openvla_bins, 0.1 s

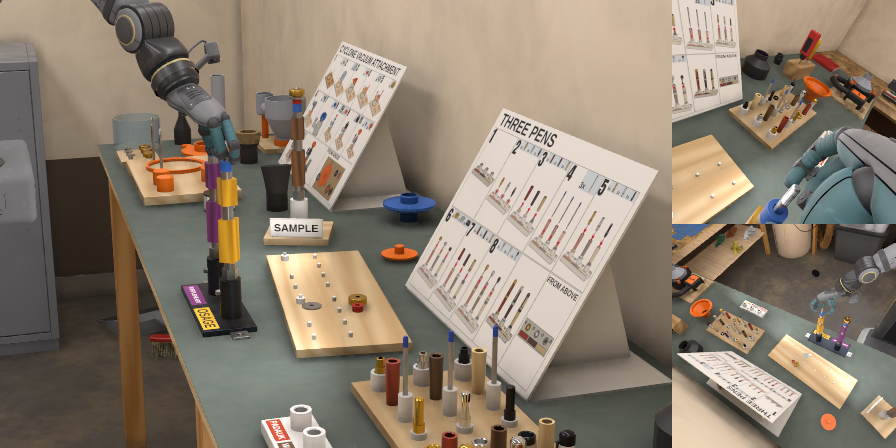R -144 -81 1490, 28 88 37, 46 21 -86, 19, tips 14 17 90, 14 61 91, 6 37 62. Base. Camera 1339, -1 -96 -28

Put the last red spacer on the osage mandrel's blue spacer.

128 120 126 128 128 128 62 128 128 128 128 128 128 128 128 128 128 128 128
